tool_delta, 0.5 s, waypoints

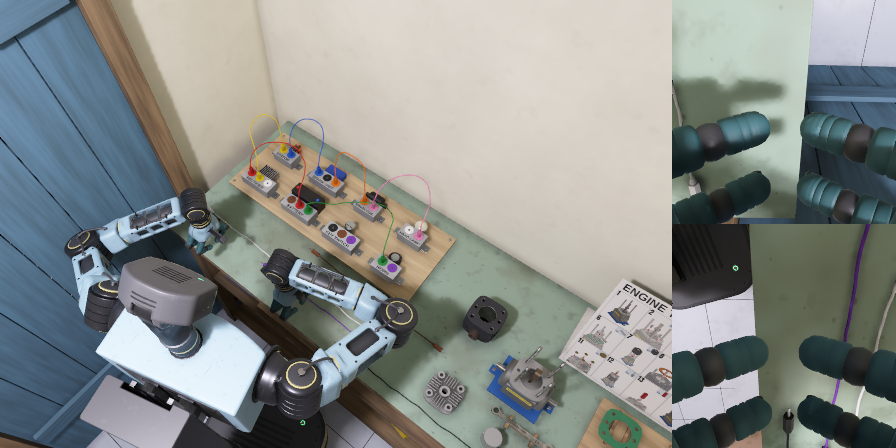R -157 1315 549, 5 100 -4, 61 0 79, 13, tips 19 -15 109, 19 15 109, -19 15 109, -19 -14 109. L -421 1314 754, -5 100 4, -62 0 -79, 13, tips 19 15 109, 19 -14 109, -19 -15 109, -19 15 109. Base. Camera 1408, -3 85 53, 100 3 0

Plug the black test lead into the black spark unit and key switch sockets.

R500499500500499500501t500500500i500500500m500500500r500499500 L500500500500500500501t500501500i500499501m500501499r500500500 B490463500
